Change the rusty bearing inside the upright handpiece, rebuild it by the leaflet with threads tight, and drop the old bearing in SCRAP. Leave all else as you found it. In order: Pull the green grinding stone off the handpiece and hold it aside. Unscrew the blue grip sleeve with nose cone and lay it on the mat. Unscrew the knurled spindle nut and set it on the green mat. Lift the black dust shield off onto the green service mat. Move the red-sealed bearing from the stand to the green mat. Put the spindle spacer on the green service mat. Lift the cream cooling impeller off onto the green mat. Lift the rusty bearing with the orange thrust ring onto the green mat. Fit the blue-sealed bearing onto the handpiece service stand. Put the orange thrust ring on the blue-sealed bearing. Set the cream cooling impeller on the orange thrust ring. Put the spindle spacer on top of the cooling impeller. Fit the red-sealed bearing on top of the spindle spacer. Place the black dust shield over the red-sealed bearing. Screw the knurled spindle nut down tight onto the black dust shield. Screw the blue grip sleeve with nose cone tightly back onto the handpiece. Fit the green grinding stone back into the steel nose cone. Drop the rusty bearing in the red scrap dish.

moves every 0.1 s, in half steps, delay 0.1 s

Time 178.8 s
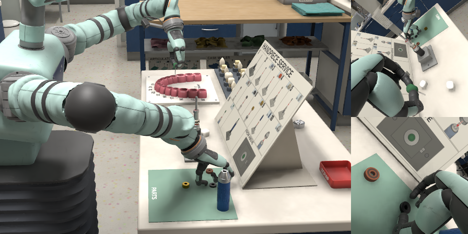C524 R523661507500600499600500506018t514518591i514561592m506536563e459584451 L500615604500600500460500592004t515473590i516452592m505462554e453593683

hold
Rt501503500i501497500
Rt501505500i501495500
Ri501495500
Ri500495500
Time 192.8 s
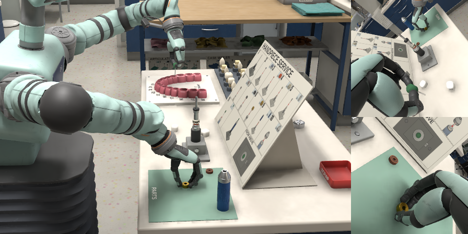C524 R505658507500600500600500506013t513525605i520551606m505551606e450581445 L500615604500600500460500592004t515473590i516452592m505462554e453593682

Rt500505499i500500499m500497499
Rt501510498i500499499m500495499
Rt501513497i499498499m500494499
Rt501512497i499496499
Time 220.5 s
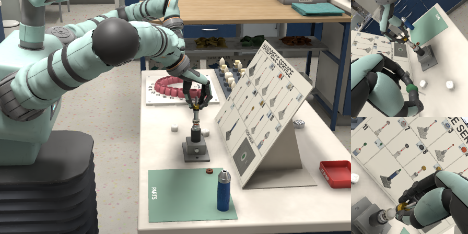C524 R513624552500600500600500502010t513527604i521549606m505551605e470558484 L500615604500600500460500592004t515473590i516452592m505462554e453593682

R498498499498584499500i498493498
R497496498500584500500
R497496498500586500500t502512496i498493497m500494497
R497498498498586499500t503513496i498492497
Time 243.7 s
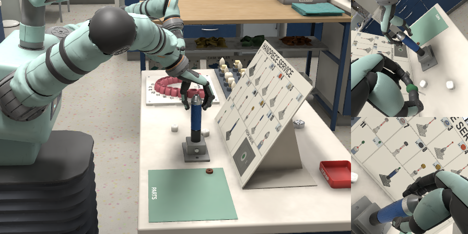C524 R513625552500600499593501536034t512516604i520563606m505563606e467558476 L500615604500600500460500592004t515473590i516452592m505462554e453593683

R501498498503414500500t500505501i500494500m500494500
R502496497503438500500t500505500
R501496498502466501500t500506500i500494500m500494500
Rt500506499m500499499
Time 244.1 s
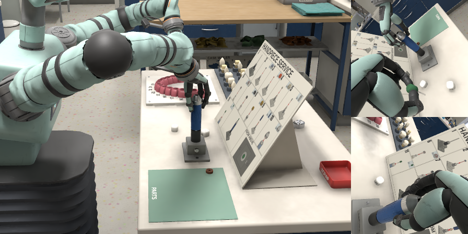C524 R513625552501600500565500576025t512520605i520558606m505558606e466565469 L500615604500600500460500592004t515473590i516452592m505462554e453593683

Rt500504499i499498499m500498499
Rt501509498i499496499m500496498
R498498499500504500500t501514496i499494498m500493497
R497498500500524500500t501514496i499493498m500492497
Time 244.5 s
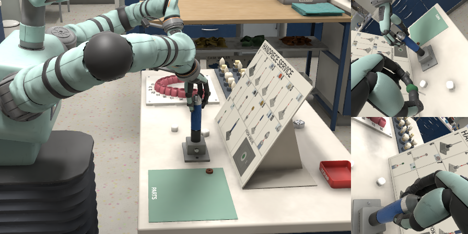C524 R513625552500600500565500576023t513522605i520557605m505557605e466565469 L500615604500600500460500592004t515473590i516452592m505462554e453593683

R496498499500550500500t501514496i499492498
R497498500499580502500
R497498500499602502500
R497498500500612500500
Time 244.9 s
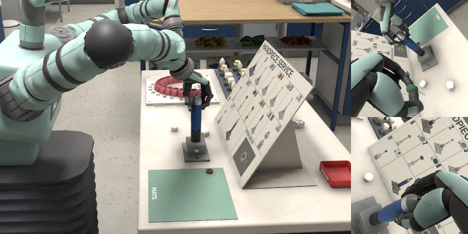C524 R513625552499600500595501530022t512522604i520557605m505557605e467558477 L500615604500600500460500592004t515473590i516452592m505462554e453593683

R498498499500614497500e514460604
R498498499498614499500
R498498499498614499500
R498498499498614499500
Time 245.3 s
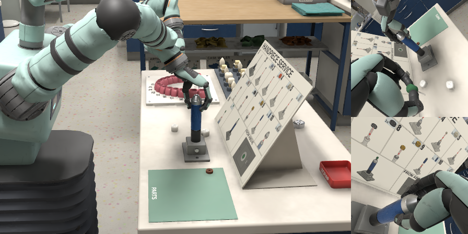C524 R513625552500600501585500447022t511522604i520556605m505556605e470551499 L500615604500600500460500592004t515473590i516452592m505462554e453593682

R498498499497614500500
R498498499499614502500
R497498498500614500500t504515496m500494498
R497498498500614500500
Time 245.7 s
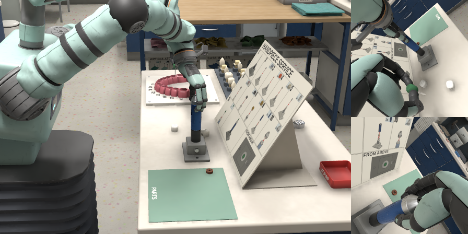C524 R513625552500600500514500401022t511522604i520556605m505556605e472555516 L500615604500600500460500592004t515473590i516452592m505462554e453593682

R497498498500614500500
R497498498500612500500
R498498499500612500500
R498498499502612501500
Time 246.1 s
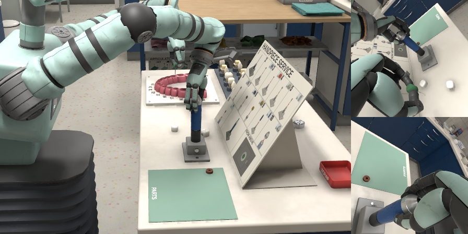C524 R513625552500600499433500425022t512522604i520556605m505557605e477564522 L500615604500600500460500592004t515473590i516452592m505462554e453593682

R497498498503612500500
R498498496500612500500
R498498496500612500500
R496498495500612500500
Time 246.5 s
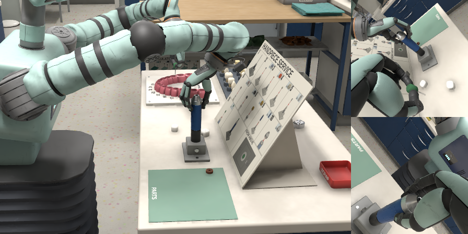C524 R513625552500600499400500501022t513522604i521557605m505557605e482571509 L500615604500600500460500592004t515473590i516452592m505462554e453593683

R495498497503610500500
R497498498503590500500
R497496498502562501500t502510498i499494499m500495499
R496498499500512500500t501503500i500498500m500498500
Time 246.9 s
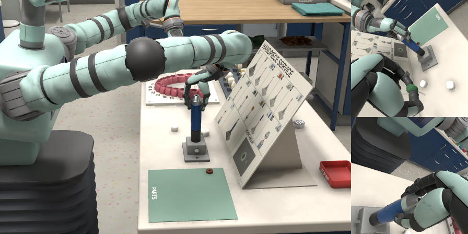C524 R513625552499600499422500563022t512522604i521557605m505557605e481574490 L500615604500600500460500592004t515473590i516452592m505462554e452593683

R496498499501462498500t500499500i500501500m500501500
R497498500501420498500t500499500
R498500499501396498500t500499500i500502500m500502500
R496498499500388500500t500498500i500502500m500502500
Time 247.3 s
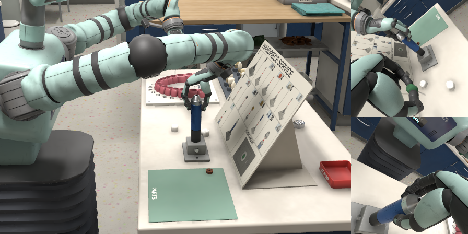C524 R514625552500600501401500517026t512520605i521559606m505559606e483573504 L500615604500600500460500592004t515473590i516452592m505462554e453593683

R496496499498386499500t500496500i500504500m500505500
R496496499500386497500
R496496499500386497500i499503500m500502500
R495498497498384499500
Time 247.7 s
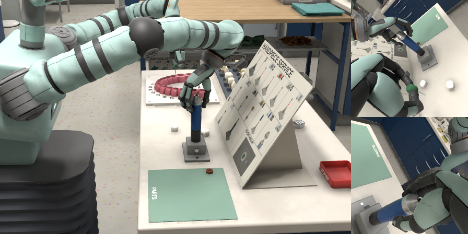C524 R513625552500600501423501437034t512517605i521563606m505563606e479566520 L500615604500600500460500592004t515473590i516452592m505462554e453593683

R496498495498384499500
R498496496498386499500
R498496496500388500500
R497498498500388500500
